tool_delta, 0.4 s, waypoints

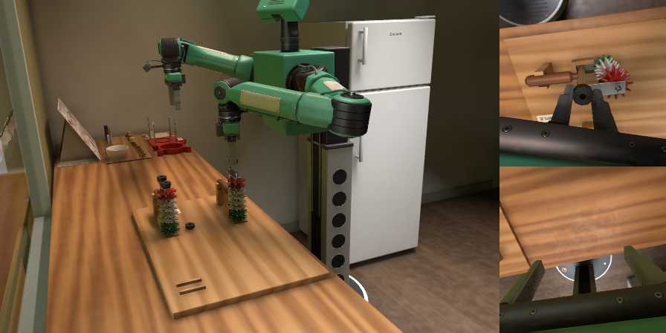R -295 269 1703, 0 100 0, -32 0 95, 110. L -66 383 1317, 1 100 0, 9 0 -100, 25. Base. Camera 580, -1 30 96, 100 4 0

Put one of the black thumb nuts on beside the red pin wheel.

R501500500500500500500 L488499510500500500475 B500500500
